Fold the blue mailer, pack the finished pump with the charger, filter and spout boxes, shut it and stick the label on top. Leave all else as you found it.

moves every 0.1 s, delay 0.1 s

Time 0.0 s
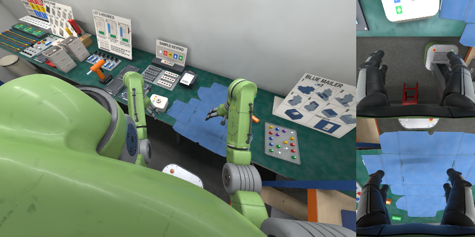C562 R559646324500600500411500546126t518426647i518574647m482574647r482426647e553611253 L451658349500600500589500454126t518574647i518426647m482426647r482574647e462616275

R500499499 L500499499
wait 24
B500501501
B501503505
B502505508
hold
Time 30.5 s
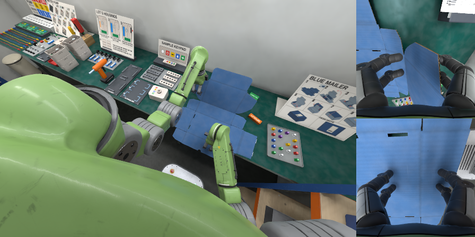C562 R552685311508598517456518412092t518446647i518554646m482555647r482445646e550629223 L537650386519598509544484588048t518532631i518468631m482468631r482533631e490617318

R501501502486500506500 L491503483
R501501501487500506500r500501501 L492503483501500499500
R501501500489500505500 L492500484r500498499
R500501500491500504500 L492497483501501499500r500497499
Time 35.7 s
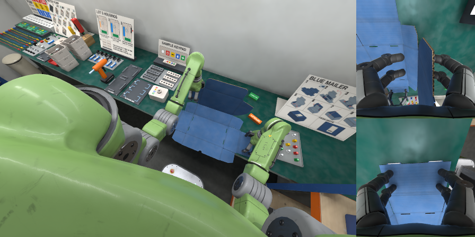C562 R612685304500600500458500409093t518446647i518555647m482556647r482446647e566624243 L530651373516599501541492591041t518529631i518472631m482472631r482533631e487620311

Ri500498500m500494500 Li500505500m500505500
Li500505500m500505500
Li500505500m500505500
R499509498i500498501m500496501 Li500505500m500505500
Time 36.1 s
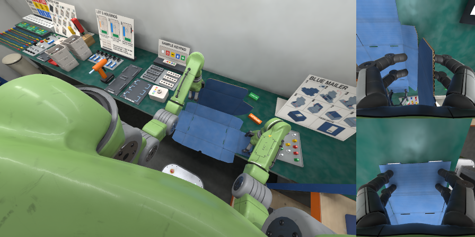C562 R612685304500600500458500409093t518446647i518555646m482554646r482446647e565624243 L530651373516599501541493591039t518532631i518477631m482477631r482533631e487620311

Li500505500m500505500
Li500505500m500505500
Li500505500m500505500
Rm500497501 Li500505500m500505500
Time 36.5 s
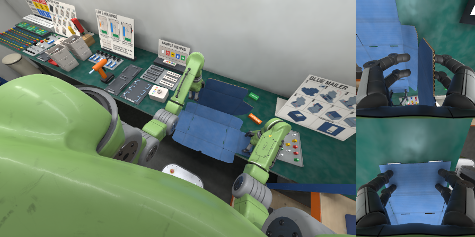C562 R612685304500600500458500409093t518446647i518555646m482554646r482446647e566624243 L530651373516599501541493591033t518532631i518483631m482483631r482533631e487620311

Ri500497501 Li500505500m500505500
Lt500500501i500505500m500505500
Li500505500m500505500
Li500505500m500505500
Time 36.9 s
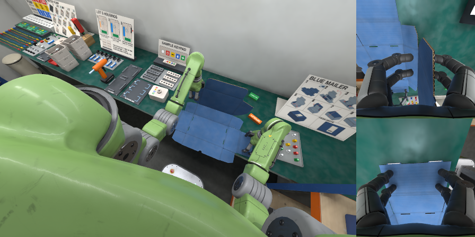C562 R612685304500600500458500409093t518446647i518555647m482554647r482446647e566624243 L530651373516599501541493591028t518532631i518489631m482489631r482533631e487620311

Li500505500m500505500
Lt500497499i500505497m500505497r500493498
Lt500489496i500513490m500513490r500481493
Rr500496500 Lt500482493i500520483m500520483r500472487
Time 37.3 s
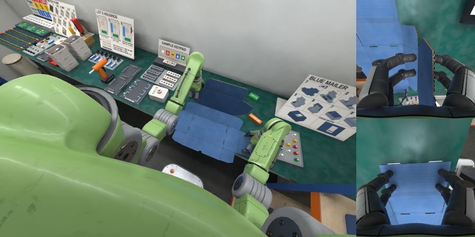C562 R612685304500600500458500409093t518446647i518555647m482554647r482446647e566624243 L530651373516599501541493591021t518532632i518494630m482495630r482533631e487620311

Lt500483493i500519484m500519484r500474487
Lt500485493i500516491m500516491r500478490
Lt500486493i500518490m500518490r500476489
Rm500498501 Lm500519489
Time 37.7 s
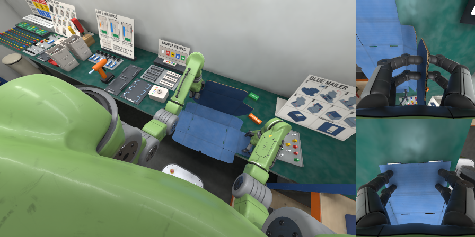C562 R612685304500600500458500409093t518446647i518555647m482554647r482446647e566624243 L530651373516599501541493591000t518520628i518505623m482505623r482520627e487620311

Lt500485491i500518486m500519486r500475485
Ri500496501 Li500518485
Lt500484489m500518484r500474483
hold
L500499497
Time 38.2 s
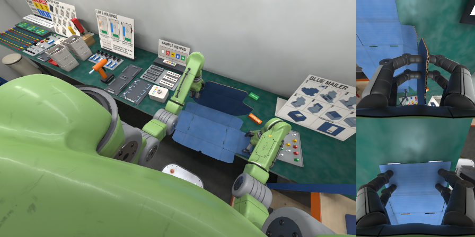C562 R612685304500600500458500409093t518446647i518555647m482554647r482446647e566624243 L530651373516599501541493591000t519520630i518506625m482506626r482521629e487620311

Re498505497 L495498486503500500500e493504483
L490496473507500499500
Rm500498501r500495500 L487497465510501498500
L486501462511501498500i500519483
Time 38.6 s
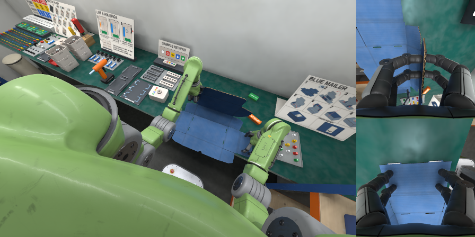C562 R612685304500600500458500409093t518446647i518555647m482555647r482446647e566625242 L527650365517598508541485590000t519520630i518506626m482506626r482521629e483623304

L486506462512500496500e474523451
Re498500498 L486511462512500495500
L486516463512501495500t500485490i500520481m500519482
L487520464511501495500
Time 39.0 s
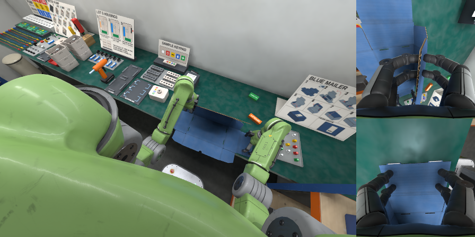C562 R612684305500600500458500409093t518446647i518555647m482554647r482445647e566623243 L521651351525593528538464585000t519520630i518505627m482505627r482521629e472633282

L487525466511500496500i500520480m500520481r500474485
Rr500497500 L488529468511500496500
Rm500500501 L489533470512501496500
Ri500497500r500498500 L489536473512501495500t499484492i500522478m500521479r500474486
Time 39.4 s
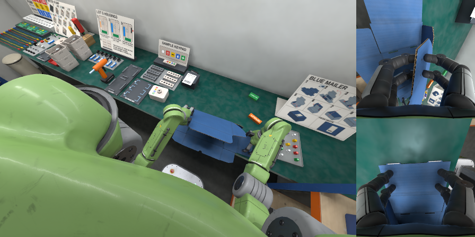C562 R612684305500600500458500409092t518446647i518554647m482553647r482444647e566623244 L515659337533582546534444576002t519521629i518504628m482504628r482522628e454639257

Rm500501500 L490538477512500495500
Rr500499500 L491538480512500496500i500523475m500523476
Rm500502500 L493536484510501497500
Rr500501500 L495532488507501498500t501485494i500524473m500524475r500475488
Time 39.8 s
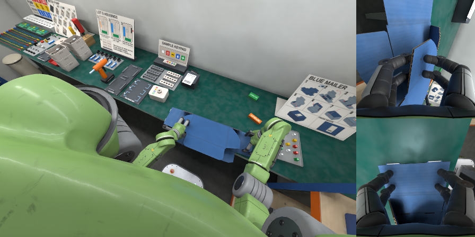C562 R612685305499600500458500409091t518446647i518553646m482553647r482443647e566623244 L511672328540568562528427562003t518521629i518502629m482502629r482521628e431631240

Ri500499501m500503500 L498521494503501499500
L500511499i500525472m500525474
Rr500501500 L501507501498500502500t500486495i500525471m500525472
Rm500503501r500501500
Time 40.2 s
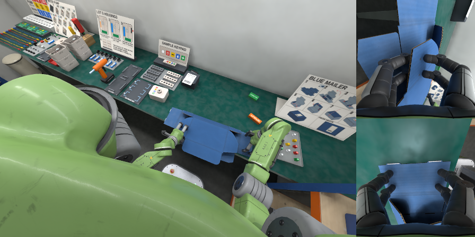C562 R612685305500600500458500409092t518446647i518554646m482553646r482444646e566623244 L510677326543562566526422557003t519521628i518502630m482502629r482521628e423627239

L501505501
Rr500502500 L501503502497500503500t500486496i500525469m500525471r500475489
L502490507493499504500
Rm500503500 L505476513488499506500
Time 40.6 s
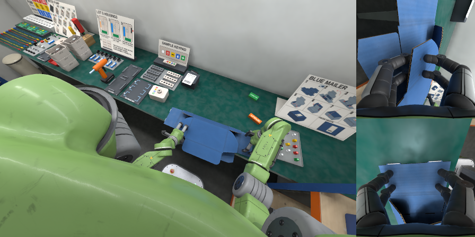C562 R612685305500600500458500409093t518446647i518554647m482554647r482444646e566623244 L510677326542563566526422557003t519521628i518502630m482502629r482521627e422627240

Ri500498501m500504500r500502501 L508469519484499508500t500486497m500525471r500476491
L511467524483500509500
L513469528482501509500
L514472532481501509500
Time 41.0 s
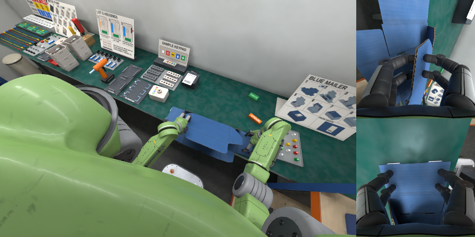C562 R612684305500600500458500409092t518446647i518554647m482554647r482445647e566623244 L513662333535577553531437571001t519521629i518504628m482504627r482521627e439634244

Rr500503500 L515476536481501509500
Rm500505500 L516479538481500510500
Ri500498500 L517483540481500510500
L517487543481501510500
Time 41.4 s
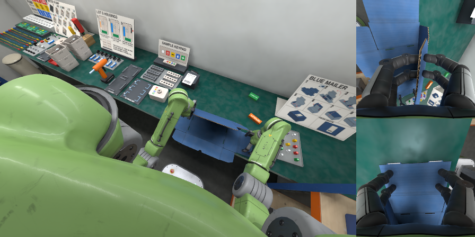C562 R612684305500600500458500409093t518446647i518555647m482554647r482445646e566623244 L519650347526591532537460584000t519521630i518505626m482506626r482521628e464638271

Rr500502501 L517492543482501509500
L517495542484500508500
R499507497m500503500 L514499536487500507500
R499506497i500496501e498504497 L511501529491500505500e518470534
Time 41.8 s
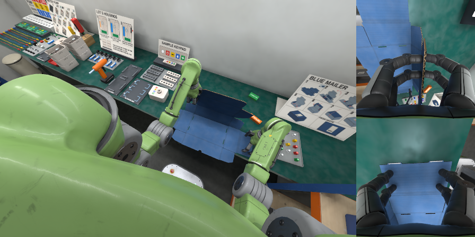C562 R612684305500600500458500409094t518446647i518556646m482555646r482446646e566623243 L526647364516598508541486590000t519521631i518506626m482506626r482522629e480623298

R499506497500501500500r500501501e499503498 L509501519496501503500
R499506498i500495501 L506500512t499486493m500520475r500475489
R499506499500502499500m500501500 L505500508500502501500
R499506500500503500500i500494501r500499500 L506499508501502500500
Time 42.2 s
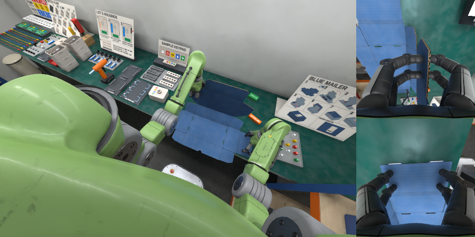C562 R612685305500600501457501410095t518446647i518557646m482557646r482447647e565624243 L529648372512599502542493590000t518521631i518507625m482507625r482521629e486615308

R499506501499503500500r500499500 L507499509501502500500
R499506502499503500500i500493501m500499501r500498500 L507500510501503500500
R500506502500503500500m500498500 L507500509i500520474m500520477
R500506501500503500500i500493501m500496500r500495500 L507499509501502500500
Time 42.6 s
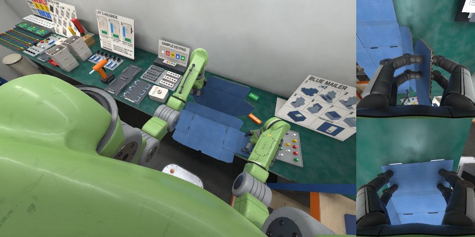C562 R612685306500600500454500411094t518446647i518556646m482558646r482450647e566624244 L532648376512599501546493589000t518521631i518507625m482507625r482522629e488614313

R500506501500503500500r500493500 L507499509501503500500
R500506502500503501500m500496500 L506499508
Ri500492501m500496501r500492500 L504500504501501500500
Rr500492500
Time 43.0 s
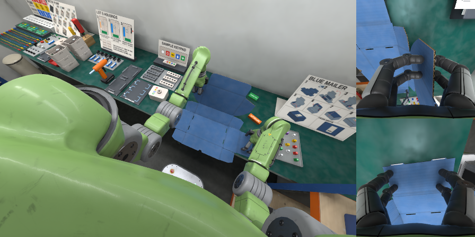C562 R612685307500600501451500413094t518446647i518556646m482555646r482449647e566624244 L535648380512599501548493587000t518522631i518507624m482507624r482522630e491612316

Ri500491501m500499500r500491500 L500500500t501485493i500519477m500519478r500474487
Rm500499500r500491500
L500500500500501500500i500518480m500519479r500473486
Lt500485492i500518483m500518482
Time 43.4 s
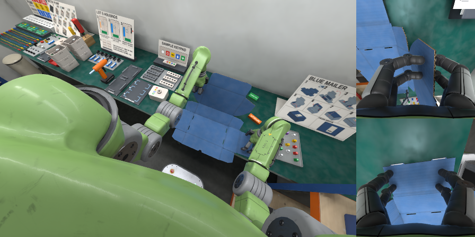C562 R612685307500600501451500413093t518446647i518555646m482554646r482445647e567624245 L535648380512599502548492587000t519522632i518508621m482507623r482522630e491612316

hold
Rm500499501 Lt500488494i500514488m500514487r500479490
Ri500491502 Lt500496498i500505496m500506496r500492498
Rr500496500 Lt500501500i500500499m500501500r500499500
Rr500498499 Li500499500m500499500r500501500
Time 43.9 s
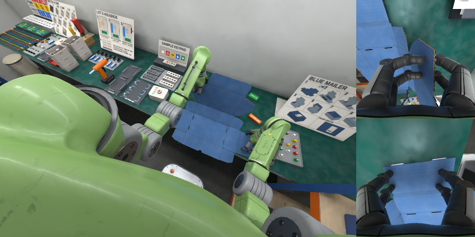C562 R612685307499600500450500413093t518446647i518555647m482555647r482442647e567624245 L535648380512599502549492587000t519522632i518508622m482507624r482523631e491612316

Rr500499499 Lt500502500i500498500m500498500
Ri500491501r500500499 Lt500502500i500498500m500497500r500501500
Rm500499500r500501500 Lt500504499i500492502m500491502r500505500
Ri500494501r500502501 Lt500507499i500475506m500478505r500511502
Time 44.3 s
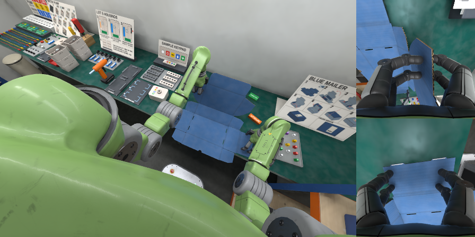C562 R612685307499600499450499413093t518446647i518555647m482555647r482442646e567623245 L535648380512599501549493587004t519525632i518505622m482505624r482525631e491612316

Rt500504500i500492500m500493500r500509501 Lt500509500i500465506m500471505r500518510
Rt500508501i500487501m500487501r500515502 Lt500508503i500470505m500471504r500514511
Rt500508501i500486501 Lt500504502i500482503m500480503r500506507
Rt500505500i500489501m500490501r500512501 Lt500499499r500497500
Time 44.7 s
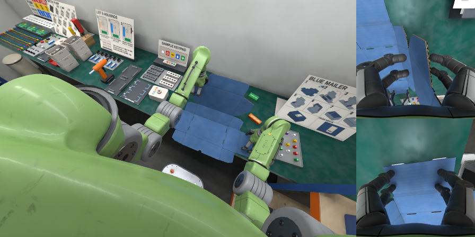C562 R612685307499600500450500413086t518450647i518552647m482551647r482446647e567624245 L535648380512599502549493587046t519534633i518472629m482476629r482542641e491612316

Rt500500499i500495500m500496500r500507500 Lt500498498r500495496
Rt500497500i500498500m500499500r500503500 Lt500498498m500498500r500495494
Rt500492500i500506500m500507500r500495500 Lr500496494
Ri500506500m500508500r500494500 Lr500496494
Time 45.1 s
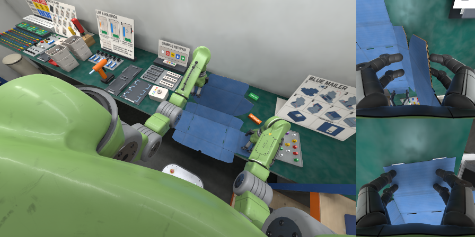C562 R612685307499600500450500413083t518451647i518550647m482549647r482450647e567624245 L535648380512599502549493587048t519533632i518468630m482469631r482536637e491612316

Ri500507500r500492500 L500497500r500496495
Rm500508499r500493499 L501484503
Ri500506499m500508499 L501470505t500500499r500499498
Rm500508499 L492463499501499499500
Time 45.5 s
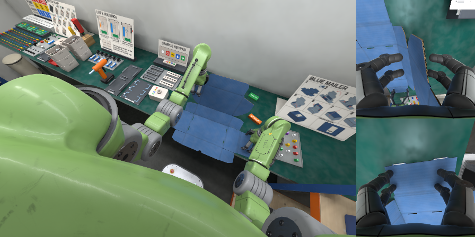C562 R612685307499600500450500413091t518446647i518553647m482554647r482445647e567623244 L535644380512599501549493587048t519532631i518468630m482468631r482532631e491610316

Ri500507500m500501500 L481463489502497498500
Rm500497500 L471470478503496497500
R498505497500500500500i500507500 L465476471504496496500
Ri500508500r500499500 L463480468504496496500
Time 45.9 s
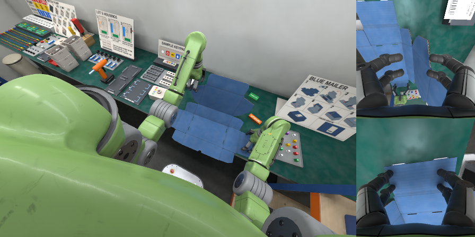C562 R612685307500600500450500413091t518446647i518553646m482557646r482443646e566623244 L526629375516598507545487588048t519532630i518468630m482468630r482532630e486604312

Rr500500501 L465482469503495497500
Rm500499501r500501501 L472485476502496498500
Rm500499501r500502501 L480490483501498499500
Rr500503501 L490496491500499500500
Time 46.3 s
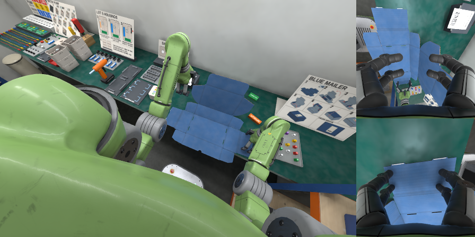C562 R612685307500600500450500413096t518445647i518558646m482555646r482442646e567624245 L513622364521597514538479590048t519532630i518468630m482468630r482532630e475604297

Ri500500501e499503499 L497500497e497494495
Ri500496501r500504501
Ri500495501m500499501r500505501
R498503497i500493500 L499501497
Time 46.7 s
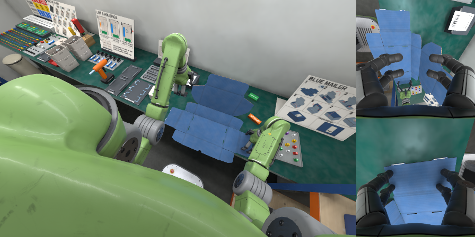C562 R612686307499600500450500413099t518446647i518560646m482556646r482443647e567624245 L511622362521597514538479590048t519532630i518468630m482468630r482532630e473603294

R498489497i500493500m500498501r500506500 L497507486502500501500
R497472498500501499500i500494500 L495515473504500502500
R490457501500506499500i500499500r500501500 L494521462505500503500
R480452504500511500500i500501500m500501499r500498500 L492524456505499503500
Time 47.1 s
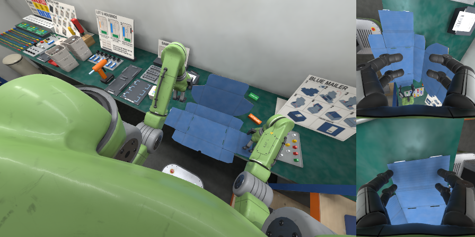C562 R611678306500600500449500414092t518445647i518553647m482554647r482448647e565623243 L509626354519597518538476589048t519532630i518468630m482468630r482532630e471607287

R470456507500517501500 L491526455505499503500
R462464511500524501500 L492528455504500503500
R460477516499531501500 L496530457504500502500
R461488520499535501500 L501532459504500502500
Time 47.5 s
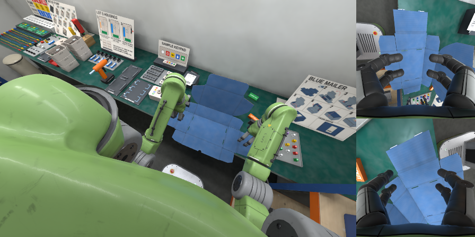C562 R598660311500600501426501433093t518445647i518554647m482555646r482446647e562618244 L506638336514595526538470588048t519532630i518468630m482468630r482532630e463620269

R463499521500537501500 L508535463504500501500
R466506521500538501500 L514537466504500499500
R468508521500538501500 L517538468503500498500
R469510521500538500500 L518537469503500498500
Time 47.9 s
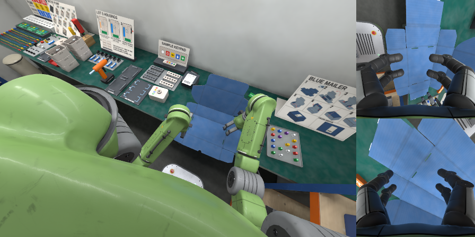C562 R582661320500600500401500484093t518445647i518554647m482555646r482446647e559620249 L510653320514593533538464585048t519532630i518468630m482468630r482532630e450629257

R470516522501537500500 L519537469503500498500
R474523522501534501500 L519537469503501498500
R484533518501523501500 L517537471503501498500
R495540513501510500500 L516536476502500498500
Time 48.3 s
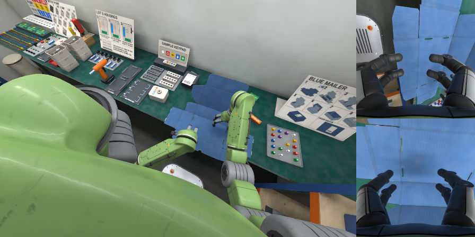C562 R570669330500600499407500536093t518445647i518554647m482555646r482446647e557626256 L519669307516591538537459583048t519532630i518468630m482468630r482532630e439631260

R501536507501503500500 L512534483501500498500
R502528502 L508531490
R501522499 L504528496
R500517499 L502524501
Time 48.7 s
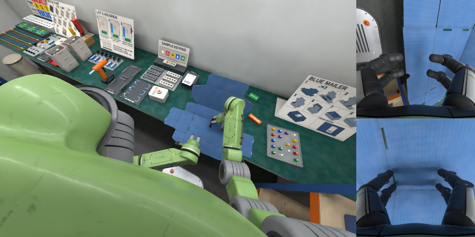C562 R570684333500600499409501541093t518445647i518554647m482555646r482446647e556631258 L523684302517590540536456582048t519532630i518468630m482468630r482532630e437633264

R500509499 L503517507
L505510512
L507505515
Ri500501501 L508501515
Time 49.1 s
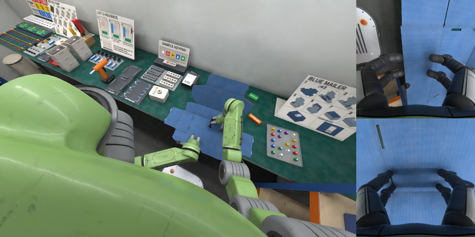C562 R570686334500600501409500541092t518445647i518554646m482555646r482445646e557632258 L525691306517590540536457582048t519532630i518468630m482468630r482532630e439635264

Rm500500501 L505500510501500500500
Ri500502501
Rr500502501
L500499500
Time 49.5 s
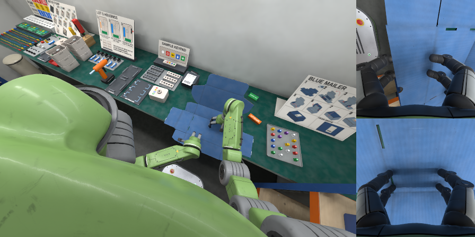C562 R570686334500600501409499541092t518445647i518554646m482555647r482445646e557632258 L527691309517590541536456582048t519532630i518468630m482468630r482532630e442636263

hold
Rt500500499
R501508498499500500500 L501500501
Rm500499500 L502501501
Ri500503501
Rt500500501r500502501
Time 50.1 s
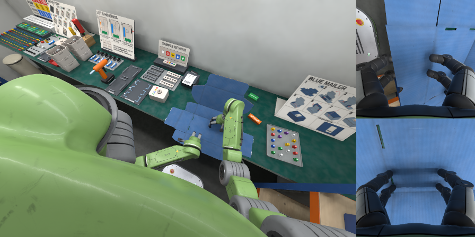C562 R570686334500600501409499541092t518446646i518554647m482555647r482445646e557632258 L527691309518590541536456582048t519532630i518468630m482468630r482532630e442636263

hold
L500500501
Rr500502501 L500493502498500501500
Ri500503500 L502480504496500502500
L504472508495500502500
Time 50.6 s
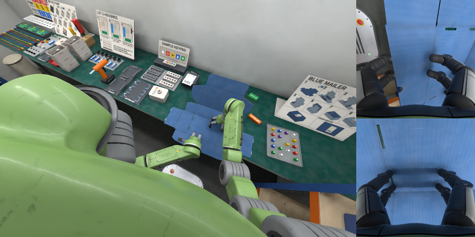C562 R570686334499600501409499541093t518445647i518554647m482554647r482445646e557632258 L527690310517590540536457583048t519532630i518468630m482468630r482532630e443636263

Rm500501500 L506470512493500503500
R500509498 L509471518493500503500
L512474523494500503500i500504499m500503499
L514480526494500503500m500504499
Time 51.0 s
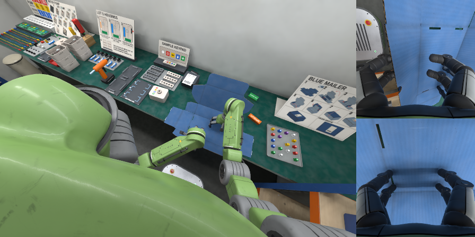C562 R570685334499600501409499541093t519445647i518554647m482555647r482445647e557631259 L529679314514594531538466586052t519532630i518465631m482465631r482532630e452635264

L515487529495499502500i500505498m500505498
Ri500504500 L515493531496499502500i500506498m500506498
Rr500502500 L515499532496500502500i500506498
L513505529496500502500i500506499m500506499
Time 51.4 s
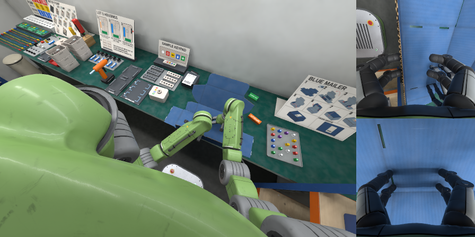C562 R570686334500600501409500541095t519445647i518556647m482555647r482446647e557632258 L534673325511596524539474588050t519532630i518466631m482466631r482532630e466634271

Ri500501501m500499500 L511510525497499502500m500506499
L508510518
Ri500500501 L504505509500500500500m500505499
Ri500499500 Li500502500
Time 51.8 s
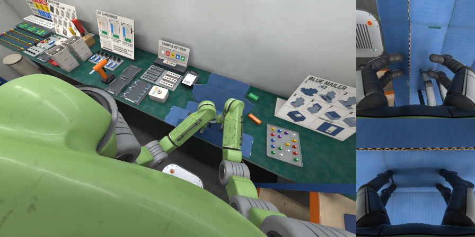C562 R570686334500600501409499541095t519446647i518557647m482555647r482446646e557632258 L539677335508598519539479589046t519533630i518470630m482468630r482532630e474634278

Li500501500
Rr500502501
Rt500500499i500498500 L497497496501501499500t500494500m500501500r500495500
Rr500502501 L492490488502503499500t500489500i500500501m500500501r500489500e488505490
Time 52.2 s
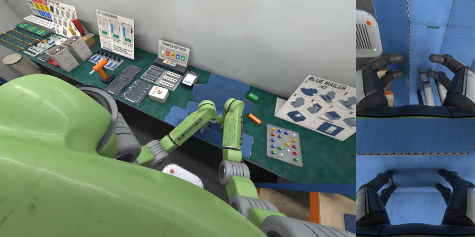C562 R570686334500600501409500541095t519445647i518556646m482554646r482446646e557632258 L539676336508598520540479589046t519532630i518471630m482470630r482532630e475634278

Re500500498 L488490480503503499500t500489500i500499501m500499501r500488500e492506493
Ri500497501e500499498 L487496475503501499500t500499500i500502500m500502500r500499499e478503482
L487503473t500502499i500506498m500506498r500500498
Rt500500501 L487510474t500501499i500508498m500508498r500500498
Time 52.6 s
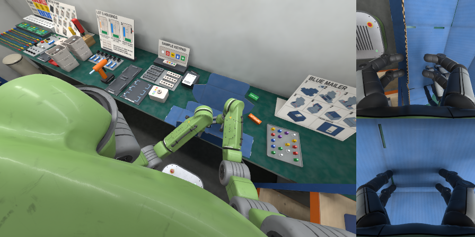C562 R570686334500600501409500541095t519445646i518556646m482554646r482445646e557631258 L534673327511597523542474587037t519524630i518470630m482470630r482523630e468635272

Ri500496501 L488514477i500507499r500497499
Rm500501500 L490514480498500501500t500497499i500506499m500505499r500496499
L493510486t500496499i500505499m500505499r500495499
Rr500502502 L497505493t500496499i500505499m500506499r500495499
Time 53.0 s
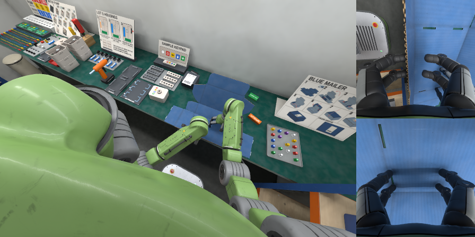C562 R570686334500600501409500541095t519445647i518556646m482554646r482445646e557631258 L529678317510597522542476587028t519523629i518479629m482478629r482521628e459636266

Ri500495502 Lt500499502i500502502m500502502r500498502
Lt500498502m500502502
Ri500495501r500503501 Lt500498500i500504500m500504500r500496500
Lt500499500i500501501m500501501r500499501
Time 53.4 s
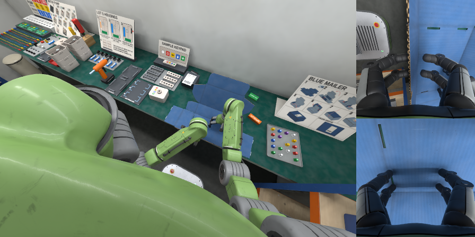C562 R570685334500600501409500541094t519445647i518555647m482555647r482445647e557631258 L529679316510597522542476587022t519520630i518481630m482481630r482518630e458636266

Lt500496501i500504501m500504501r500496501
Ri500495501 Li500504501m500504501r500497501
Lt500496500r500496500
Ri500494501 Lt500496500i500505500m500505500r500495500
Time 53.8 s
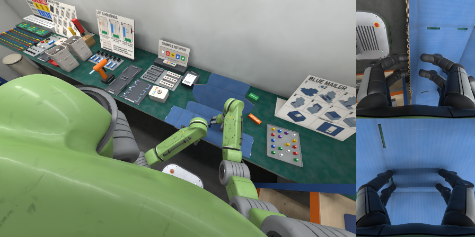C562 R570685334500600501409500541094t519445647i518556647m482555647r482445647e557631258 L529679316510597522542476587014t519516631i518486631m482486631r482514630e458636266

Lt500496500i500501500m500505500r500495500
Lt500496500i500499500m500505500r500495500
Rr500504500 Lt500496500m500500499r500495500
Lt500496500i500499500m500499500r500495500
